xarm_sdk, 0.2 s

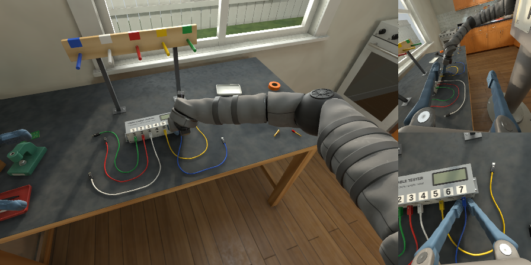R 662 41 835, 52 14 -84, 26 -97 0, 9. L 326 329 1100, 27 -93 -24, -92 -18 -36, 124. Camera 99 -5 1426, 68 -4 -74, -6 -100 0
right.set_servo_cartesian([662.0, 41.3, 834.6, -180.0, -32.7, 14.8])
right.set_gripper_position(63)
left.set_servo_cartesian([326.1, 329.5, 1100.2, -123.1, -64.4, -133.3])
left.set_gripper_position(850)

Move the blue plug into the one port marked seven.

right.set_servo_cartesian([661.0, 41.3, 835.7, -179.8, -32.3, 14.7])
right.set_gripper_position(201)
left.set_servo_cartesian([325.9, 329.5, 1100.3, -123.1, -64.4, -133.3])
